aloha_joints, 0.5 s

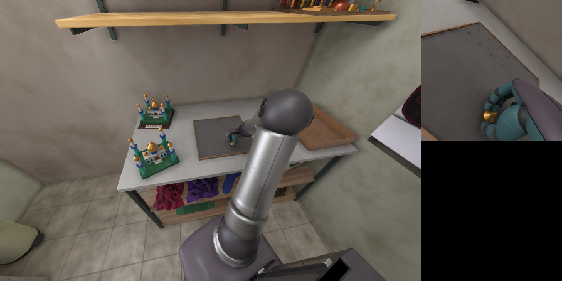R joints 55 29 15 106 42 19 -71, 480 -285 846, -1 0 -100, 99 -16 -1, 19, tips 15 28 124, 24 61 125, 6 63 125, -10 41 66, -21 39 60. Torso joints 577. Base. Camera 13 114 1466, 62 -33 -71, -47 -88 0
[0.955, 0.510, 0.259, 1.853, 0.736, 0.332, -1.244, 0.20, 0.015, 0.028, 0.124, 0.024, 0.061, 0.125, 0.006, 0.063, 0.125, -0.010, 0.041, 0.066, -0.021, 0.039, 0.060, 0.577, 0.000, 0.000, 0.000]

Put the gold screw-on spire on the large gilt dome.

[0.939, 0.494, 0.245, 1.852, 0.726, 0.345, -1.222, 0.02, 0.016, 0.040, 0.122, 0.023, 0.058, 0.125, 0.006, 0.057, 0.123, -0.010, 0.041, 0.062, -0.020, 0.040, 0.055, 0.577, 0.000, 0.000, 0.000]
